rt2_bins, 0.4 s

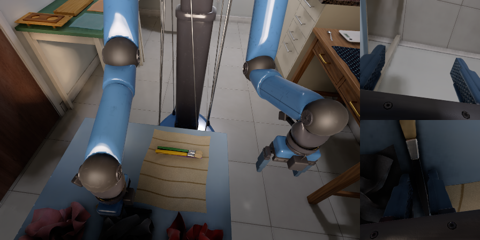R 644 -138 141, 0 0 -100, -100 -4 0, 25. L 505 293 220, 0 0 -100, 0 100 0, 94. Base. Camera 794 29 727, -65 -6 -76, -12 99 3

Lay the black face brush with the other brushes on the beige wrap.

0 129 128 121 128 128 128 187 128 128 128 128 128 128 0 128 128 128
